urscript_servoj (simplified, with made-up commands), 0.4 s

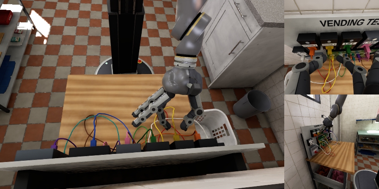R joints -9 39 1 114 47 -23 72, 731 60 1094, 69 -10 -72, -17 -99 -3, 28, tips 0 -27 176, 30 125 157, 0 25 178, -30 125 157. Torso joints 966. Camera 862 -120 1565, -45 17 -88, 16 98 11
servoj([-0.1610, 0.6843, 0.0216, 1.9862, 0.8222, -0.4084, 1.2510])
rq_move(207)
set_thumb([0.000, -0.027, 0.176])
set_index([0.030, 0.125, 0.157])
set_middle([0.000, 0.025, 0.178])
set_ring([-0.030, 0.125, 0.157])
set_torso([0.966])

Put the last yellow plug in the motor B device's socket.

servoj([-0.0372, 0.5828, 0.1288, 2.2792, 0.6280, -0.6922, 1.5029])
rq_move(172)
set_thumb([0.000, -0.038, 0.176])
set_middle([0.000, 0.035, 0.178])
